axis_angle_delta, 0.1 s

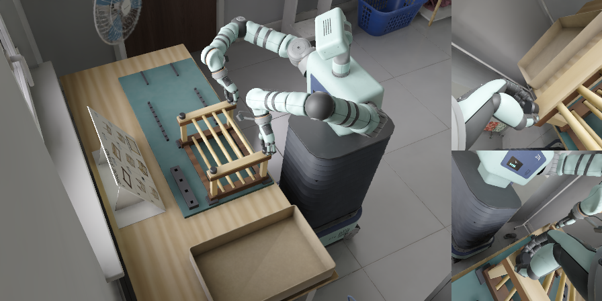R 428 -219 200, -1 -1 -100, -32 95 -1, 20, tips 12 24 104, 18 56 105, 3 57 105. L 427 90 200, 0 0 -100, 7 -100 0, 20, tips 13 -23 104, 19 -57 105, 3 -55 104. Base. Camera 1049 1003 1489, -29 -58 -76, -90 43 1

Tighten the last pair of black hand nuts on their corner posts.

right position: 0.0 0.1 0.0; rotation: 0.01 -0.03 -1.00 28.0; gripper: 0.5; thumb: 0.2 1.8 -0.5; index: 0.0 -1.1 -0.3; middle: 0.0 -0.6 -0.2
left position: 0.0 0.1 0.1; rotation: 0.01 -0.01 -1.00 28.5; gripper: 0.5; thumb: 0.1 -1.7 -0.5; index: -0.1 1.3 -0.4; middle: 0.0 0.3 -0.1
